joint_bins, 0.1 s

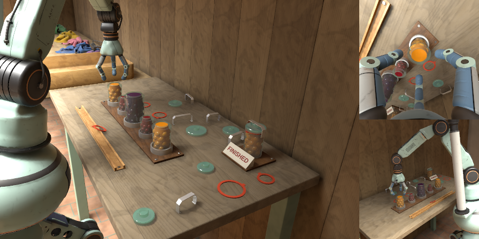R joints -46 20 102 -9 51 41, 321 346 135, 0 0 -100, 98 18 0, 72, tips 0 -44 146, 38 22 146, -38 22 147. Torso joints 216. Base. Camera -39 -840 491, 45 79 -42, 87 -49 2

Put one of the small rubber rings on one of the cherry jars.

128 128 128 128 128 128 175 128 118 129 136 133 129 120 133 129 128 128 128 128
